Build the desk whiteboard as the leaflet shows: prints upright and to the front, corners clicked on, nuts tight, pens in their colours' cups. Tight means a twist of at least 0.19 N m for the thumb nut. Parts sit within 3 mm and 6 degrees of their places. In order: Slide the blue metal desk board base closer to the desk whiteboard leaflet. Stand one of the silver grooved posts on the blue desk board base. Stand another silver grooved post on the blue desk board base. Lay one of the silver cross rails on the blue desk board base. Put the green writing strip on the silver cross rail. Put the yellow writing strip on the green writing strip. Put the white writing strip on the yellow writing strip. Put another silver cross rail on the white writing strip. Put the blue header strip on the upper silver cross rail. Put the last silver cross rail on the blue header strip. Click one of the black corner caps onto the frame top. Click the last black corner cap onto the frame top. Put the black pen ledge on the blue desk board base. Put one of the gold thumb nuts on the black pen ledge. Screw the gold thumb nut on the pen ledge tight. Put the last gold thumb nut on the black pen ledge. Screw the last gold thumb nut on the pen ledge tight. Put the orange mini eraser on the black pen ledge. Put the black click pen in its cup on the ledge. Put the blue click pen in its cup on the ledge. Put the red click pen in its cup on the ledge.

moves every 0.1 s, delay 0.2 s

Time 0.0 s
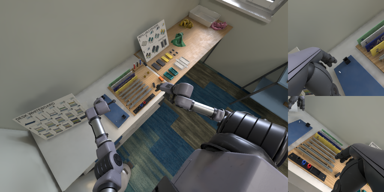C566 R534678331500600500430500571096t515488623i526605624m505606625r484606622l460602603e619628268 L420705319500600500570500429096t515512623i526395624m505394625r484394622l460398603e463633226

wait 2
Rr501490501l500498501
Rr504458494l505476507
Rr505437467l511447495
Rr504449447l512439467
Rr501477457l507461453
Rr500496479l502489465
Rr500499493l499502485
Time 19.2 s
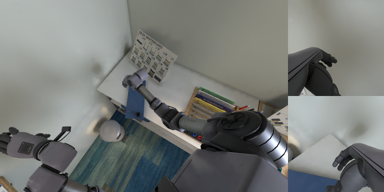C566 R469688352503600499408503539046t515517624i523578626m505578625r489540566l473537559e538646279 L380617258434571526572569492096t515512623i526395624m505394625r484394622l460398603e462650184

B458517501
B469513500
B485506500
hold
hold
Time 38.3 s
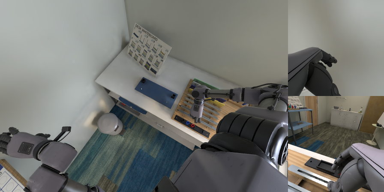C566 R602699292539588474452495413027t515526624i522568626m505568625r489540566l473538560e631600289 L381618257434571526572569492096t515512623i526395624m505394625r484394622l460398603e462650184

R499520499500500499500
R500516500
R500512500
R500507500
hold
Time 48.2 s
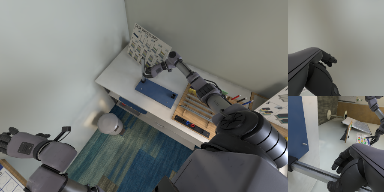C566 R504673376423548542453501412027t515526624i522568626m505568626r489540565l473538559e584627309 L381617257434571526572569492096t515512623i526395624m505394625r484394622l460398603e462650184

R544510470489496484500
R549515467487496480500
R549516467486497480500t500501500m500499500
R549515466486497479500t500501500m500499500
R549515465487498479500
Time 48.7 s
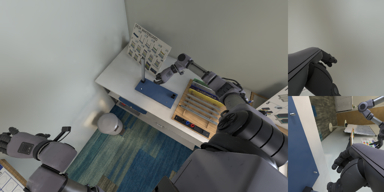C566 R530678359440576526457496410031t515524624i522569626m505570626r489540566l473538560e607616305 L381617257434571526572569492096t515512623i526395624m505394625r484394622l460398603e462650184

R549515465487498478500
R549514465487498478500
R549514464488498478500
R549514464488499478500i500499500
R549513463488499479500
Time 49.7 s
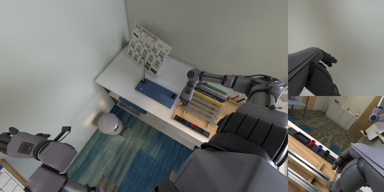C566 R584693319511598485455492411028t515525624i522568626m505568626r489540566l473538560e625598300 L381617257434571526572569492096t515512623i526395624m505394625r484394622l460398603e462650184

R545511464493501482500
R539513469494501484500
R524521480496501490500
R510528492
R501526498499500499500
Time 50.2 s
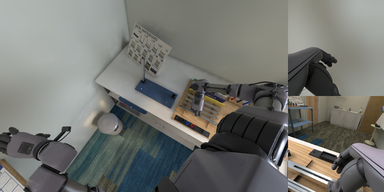C566 R606699303537589475452495412028t515526624i522568626m505568626r489540566l473538560e629600293 L381617257434571526572569492096t515512623i526395624m505394625r484394622l460398603e462650184

R499519500
R499510501
hold
hold
hold
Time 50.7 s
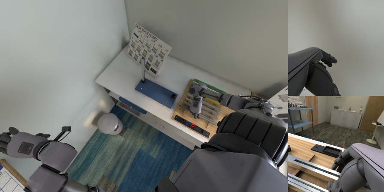C566 R607709301539588473451495413028t515526624i522568626m505568626r489540566l473538560e624616284 L381617257434571526572569492096t515512623i526395624m505394625r484394622l460398603e462650184

Rt500501500i500498500m500498500
Rt500504500i499494500m500494500
R500500500
Rt500504500i499494500m500494500
Rt500504500i499494500m500494500
Rt500499500i500498500m500494500
Rt501512496i499493497m500494497r500500499l500500499
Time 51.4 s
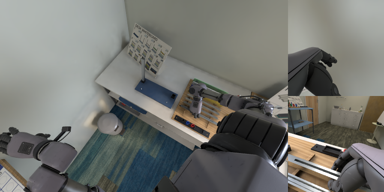C566 R607709301539588473452495413018t515529624i522562626m505562626r489540566l473538560e624616284 L381617257434571526572569492096t515512623i526395624m505394625r484394622l460398603e462650184

Rt503528489i499486494m500488493r500500497l500500497
R500499500t505541480i498481491m500483489
R500489500t505538481r500500497
R500477501501500499500t505538482i498480492r500500497l500500498
R495472508503502497500m500482491l500500498
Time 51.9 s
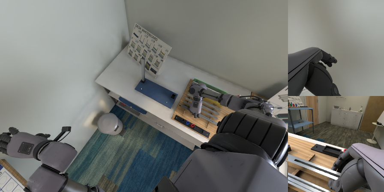C566 R607708301539588473452495413014t515531624i522560625m505559625r489540563l473538557e625614285 L381617257434571526572569492096t515512623i526395624m505394625r484394622l460398603e462650184

R487474517506505494500r500500497l500500498
R477478529511509491500r500501497l500500498
R470481539516513487500
R467482544518515486500t506537482m500481490r500501497l500501498
R468483543519516487500
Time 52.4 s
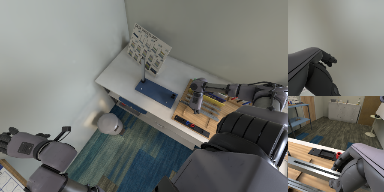C566 R602696308545587479446508416014t514531624i522560625m505560625r489541559l473538554e628599295 L381617257434571526572569492096t515512623i526395624m505394625r484394622l460398603e462650184

R470483541520516489500
R471483540521516490500r500501499l500501499
R473482538522516491500
R474482536522517492500
R477481534522517493500
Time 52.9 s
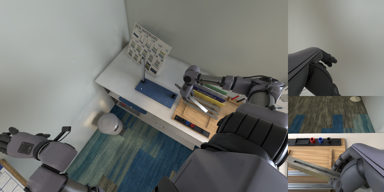C566 R586686331560579493432547445014t514531624i522560625m505560625r488542556l473539552e623601301 L381617257434571526572569492096t515512623i526395624m505394625r484394622l460398603e462650184

R478480533522517494500
R480479531522517495500
R481479530523517497500
R482477529524517498500
R484476527523517498500
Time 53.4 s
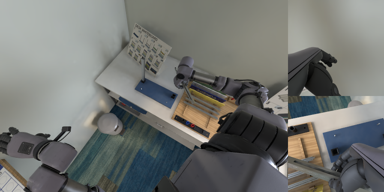C566 R573674352570572503428570497014t514531624i522560625m505560625r488542556l472539552e616612300 L381617257434571526572569492096t515512623i526395624m505394625r484394622l460398603e462650184

R485475526523517499500
R486476524523517500500
R487474524523517501500
R488474523523517502500
R489474522523516502500
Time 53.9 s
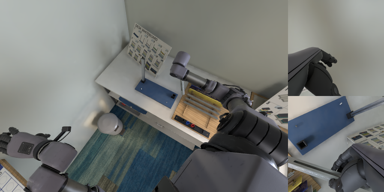C566 R565661366572569510436560547014t514531624i522560625m505560625r488542556l472539552e604624299 L381617257434571526572569492096t515512623i526395624m505394625r484394622l460398603e462650184

R490476519521515502500
R492481515517513501500t507537482l500501499
R493485512513510501500
R496493506507505500500
R499497502
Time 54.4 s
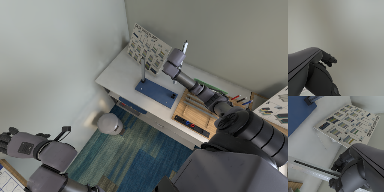C566 R559649376572568515451534581014t515531624i522560625m505560625r488542556l472540551e590634298 L381617257434571526571569492096t515512623i526395624m505394625r484394622l460398603e462650184

hold
hold
hold
B498503492
B495509476
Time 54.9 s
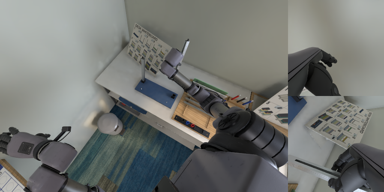C566 R559648377572567516454530583014t516531624i522560625m505559625r488542556l472540551e589634298 L381617257434571526572569492096t515512623i526395624m505394625r484394622l460398603e462650184

B491516458
B488521444
B487524435
B487524435
B488523440
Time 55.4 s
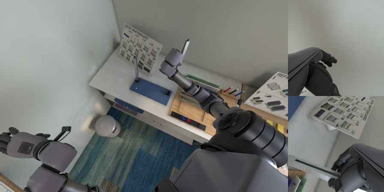C566 R559648377572567515454531583014t516531624i522560625m505559625r488542556l472540551e589634298 L381617257434571526572569492096t515512623i526395624m505394625r484394622l460398603e462650184

B489519448
B492513463
B496506482
hold
hold
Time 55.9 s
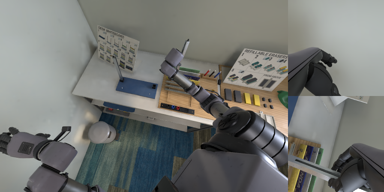C566 R559648377572568516453531583014t516531624i522560625m505559625r488542556l472540551e589634298 L381618257434571526572569492096t515512623i526395624m505394625r484394622l460398603e462650184

hold
hold
R493504502502505501500
R485509505504510502500
R479510505505512502500
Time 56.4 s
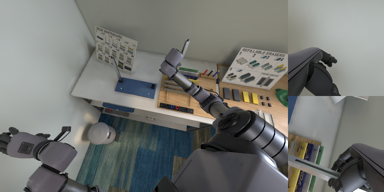C566 R559648377572567516454531583014t516531624i522560625m505559625r488542556l472540551e589634298 L381617257434571526572569492096t515512623i526395624m505394625r484394622l460398603e462650184

R479508505506513501500
R478510504507515499500
R475514503508516497500
R475518500507514495500
R477521497505512493500
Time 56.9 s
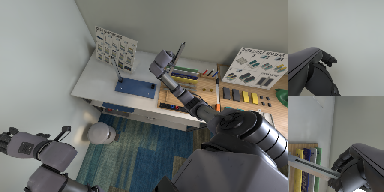C566 R548653379574568504476520595014t516531624i522560625m505559625r488542556l472540551e561642294 L381617257434571526572569492096t515512623i526395624m505394625r484394622l460398603e462650184

R476524492502512489500
R472523487500512486500t504537482i498479491m500482490
R466514482498513486500
R463503479499513487500
R465496481503509492500
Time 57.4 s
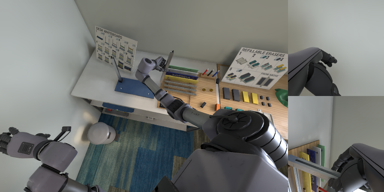C566 R535664374584553488503517599014t515531624i522560625m505559625r488542556l472540551e537640292 L381617257434571526571569492096t515512623i526395624m505394625r484394622l460398603e462650184

R470496484506505497500
R477499488509502500500
R482503492510500502500
R490503496506499502500
hold
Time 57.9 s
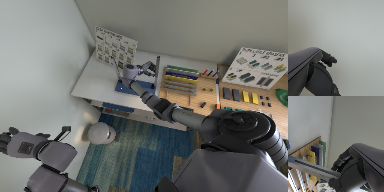C566 R520663366587546482516508598014t515531624i522560625m505560625r488542556l472540551e524636289 L381617257434571526572569492096t515512623i526395624m505394625r484394622l460398603e462650184

hold
hold
hold
R500502500
R500505500501500500500
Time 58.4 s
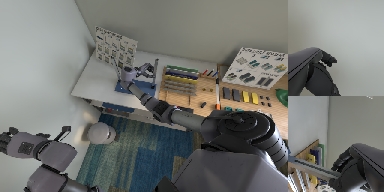C566 R517664365586549485515503599014t515531624i522560625m505560625r488542556l472540551e524637287 L381617257434571526572569492096t515512623i526395624m505394625r484394622l460398603e462650184

R500506500502500500500
R500506500
R500506500
R500505500
R500505500
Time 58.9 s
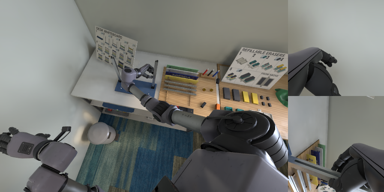C566 R517667365586549486515502599014t515531624i522560625m505560625r488542556l472540551e524637287 L381617257434571526572569492096t515512623i526395624m505394625r484394622l460398603e462650184

R500505501
R500505501
R500505500
R500505500
R500506500
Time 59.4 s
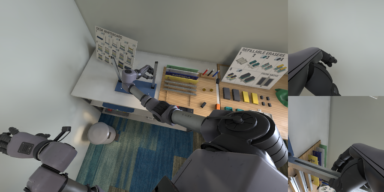C566 R517669365586549486515502599014t515531624i522560625m505560625r488542556l472540551e524637287 L381617257434571526572569492096t515512623i526395624m505394625r484394622l460398603e462650184

R500505500
R500505500
R500505500
R499505500
R500505500
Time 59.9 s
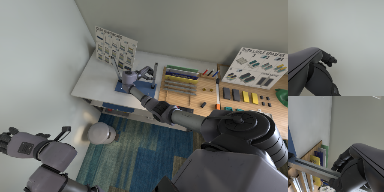C566 R517672365586549486515502599014t515531624i522560625m505560625r488542556l472540551e523636287 L381617257434571526572569492096t515512623i526395624m505394625r484394622l460398603e462650184

R500505500
R500505500
R500505500
hold
hold
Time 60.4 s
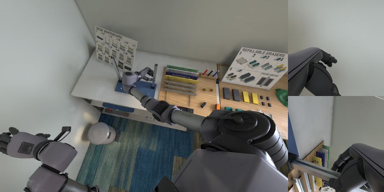C566 R517675365586549486515502599014t515531624i522560625m505559625r488542556l472540551e523636287 L381617257434571526572569492096t515512623i526395624m505394625r484394622l460398603e462650184

hold
R500501500t504527489i499485494m500487494
Rt501508498i500495499m500496499
Rt500499500i500501500m500501500
hold
Ri500501500
Rt500500499i500501500m500501500
Rt500498500i500503500m500503500
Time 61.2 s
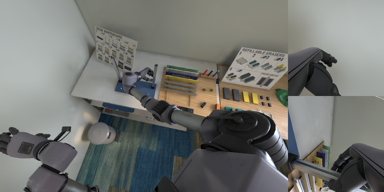C566 R517676365586549486515502599018t514529624i522562626m505561626r488542556l472540551e523636288 L381617257434571526572569492096t515512623i526395624m505394625r484394622l460398603e462650184

Rt501496500i501505499m500506499r500499503l500499503
Rt501497501m500504500r500498506l500499504
Rt501500501i500502500r500497507l500499504
R497498501t500499500i500503500m500503500r500499506l500499504
R488493502t500499500r500500504l500499504
R479489502501500501500t500499500i500501500m500502500l500499504
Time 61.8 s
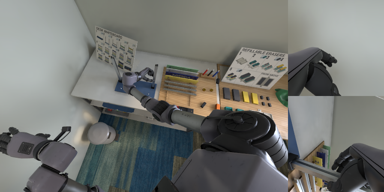C566 R517676365586549486515502599026t515526625i522567625m505567626r489540562l473539555e523636288 L381617257434571526572569492096t515512623i526395624m505394625r484394622l460398603e462650184

R473489499500500505500t500498500i500502500m500502500r500500502
R474494492498500510500r500500501l500499501
R481503481497500517500
R489511471496500523500
R500516465496503526500
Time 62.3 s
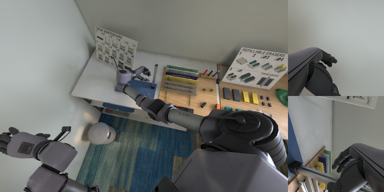C566 R505672363580557485515505599032t515524624i523570625m505570625r489540566l473538559e517632288 L381617257434571526572569492096t515512623i526395624m505394625r484394622l460398603e462650184

R508517465497505526500
R514515470498506522500
R518513475499506519500t500501500i500499500m500499500
R524513480501506517500t500505500m500498500
R532514483503505516500t500501500m500499500
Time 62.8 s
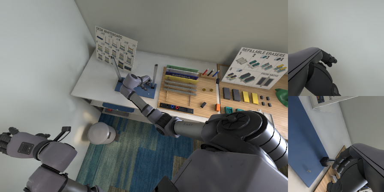C566 R506681346547585478516517597032t515523624i523570625m505570625r489540566l473537559e528644272 L381617257434571526572569492096t515512623i526395624m505394625r484394622l460398603e462650184

R545517487506504516500
R556518493509502516500
R560517501510500512500
R554513508510499508500
R544509510509499505500
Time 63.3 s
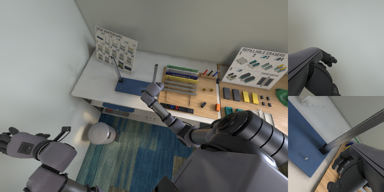C566 R528690340518597485518512598030t515525624i522569625m505569625r489540566l473537559e558653259 L381617257435571526572569491096t515512623i526395624m505394625r484394622l460398603e462650184

R540507509507500504500i500499500
R544507509506501504500
R552507511506501505500
R556505511504501505500
R555505511503501506500i500501500
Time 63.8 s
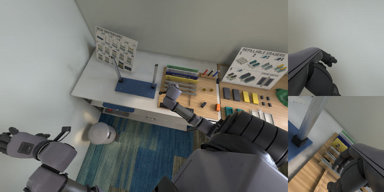C566 R555695346508600500517499599029t515525624i522569625m505569625r489540566l473537559e602642261 L381617257435571526572569492096t515512623i526395624m505394625r484394622l460398603e462650184

R544507510502500505500t500505499i500499500m500498499r500500499
R531511507501499504500t500501500i500500501m500499500r500500501
R516520503t500503500i500499500m500499500r500500499
R506525501t500498501r500500501
R500523499501500500500
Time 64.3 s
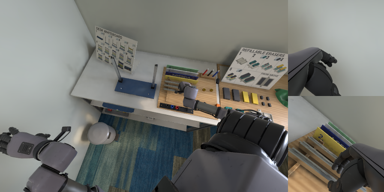C566 R575700351500600503517497599027t515527624i522569626m505568625r489540566l473537559e624623269 L381618257434571526572569492096t515512623i526395624m505394625r484394622l460398603e462650184

R500515500t500498500
R500508501
Rm500502501
hold
Rm500504502
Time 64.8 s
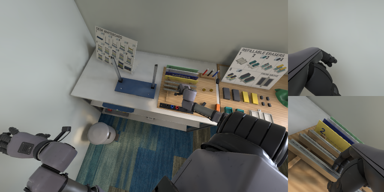C566 R575707351501600504517495598026t515525624i522568625m505565624r489540567l473537559e618629265 L381618257434571526572569492096t515512623i526395624m505394625r484394622l460398603e462650184

Rt500502500i500499500m500502501
Rt500504500m500501501r500500499
R500503500t501510498i500496499m500498500r500500498l500500499
R500503501t502520494i499491498m500493498r500500497l500500497
R500503501t502521493i499489497m500491497r500500497
R500503500t503526488i499486496m500487495r500500497l500500497
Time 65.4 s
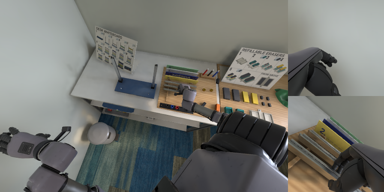C566 R575707351501600505517495598018t515532623i522565625m505564624r489540565l473537559e618629265 L381618257434571526572569492096t515512623i526395624m505394625r484394622l460398603e462650184

R500501499t503530485i499483494m500485494r500500497l500500498
R500490499t504530485i499483494m500485494r500500497l500500498
R500478500t504530485i499482493m500484493r500500497l500500498
R498468504499501500500m500483492r500501497l500501498
R494462508499502500500t504531484r500501497l500501498
